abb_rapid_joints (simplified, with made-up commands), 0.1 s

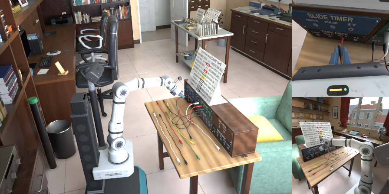R joints -25 7 94 -1 39 2, 603 252 882, 59 26 -77, 40 -92 -1, 10. Torso joints 124. Camera 257 -1567 1862, 3 88 -47, 100 -7 -7
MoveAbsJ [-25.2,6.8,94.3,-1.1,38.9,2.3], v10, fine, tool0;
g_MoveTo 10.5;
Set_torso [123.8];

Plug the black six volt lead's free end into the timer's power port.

MoveAbsJ [-26.1,8.1,92.1,-11.3,40.9,18.2], v500, fine, tool0;
g_MoveTo 0.0;
